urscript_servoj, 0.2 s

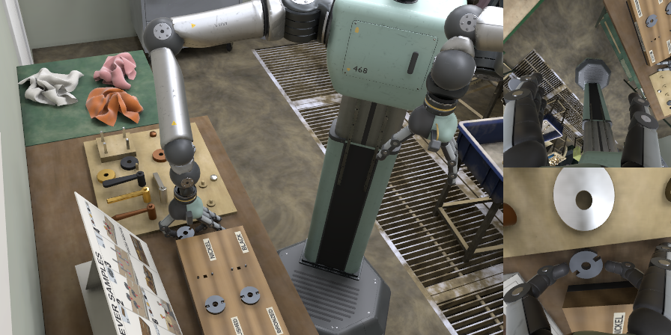R joints 81 63 -122 98 -51 -10 -3, 426 -411 6, 0 -1 -100, -58 82 -1, 50, tips 0 -35 131, 23 100 131, 0 32 133, -23 102 129. L joints 129 33 -96 125 -84 35 -88, 394 116 428, 0 0 -100, 0 -100 0, 126, tips 0 76 145, 23 -74 147, 0 -74 147, -23 -74 147. Torso joints 878. Base. Camera 1307 -10 1160, -71 -18 -68, -31 95 6
servoj([1.4122, 1.1069, -2.1257, 1.7136, -0.8842, -0.1715, -0.0452]) # right
rq_move(154) # right
set_thumb([0.000, -0.035, 0.131]) # right
set_index([0.023, 0.100, 0.131]) # right
set_middle([0.000, 0.032, 0.133]) # right
set_ring([-0.023, 0.102, 0.129]) # right
servoj([2.2486, 0.5770, -1.6772, 2.1833, -1.4588, 0.6153, -1.5305]) # left
rq_move(0) # left
set_thumb([0.000, 0.076, 0.145]) # left
set_index([0.023, -0.074, 0.147]) # left
set_middle([0.000, -0.074, 0.147]) # left
set_ring([-0.023, -0.074, 0.147]) # left
set_torso([0.878])
set_base([0.000, 0.000, 0.0000])

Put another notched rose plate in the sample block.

servoj([1.4066, 1.1033, -2.1253, 1.7087, -0.8787, -0.1717, -0.0460]) # right
rq_move(168) # right
set_thumb([0.000, -0.032, 0.131]) # right
set_index([0.023, 0.103, 0.129]) # right
set_middle([0.000, 0.028, 0.132]) # right
set_ring([-0.023, 0.101, 0.129]) # right
set_base([0.000, 0.000, 0.0002])
